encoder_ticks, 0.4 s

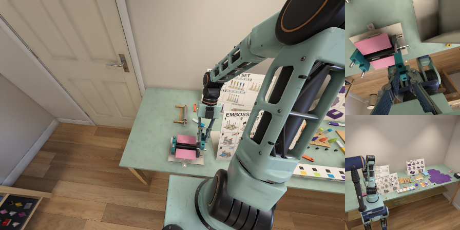R joints 18 30 24 121 -10 61 15, 299 23 178, -49 0 -87, -2 -100 1, 18. Torso joints 427. Base. Head 6 53. Camera -6 143 755, 60 6 -80, 11 -99 0
2248,2391,2323,3426,1939,2744,2214,18,427,0,0,2048,2117,2652

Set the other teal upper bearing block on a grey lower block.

2240,2401,2323,3424,1940,2737,2221,9,427,0,0,2048,2117,2652
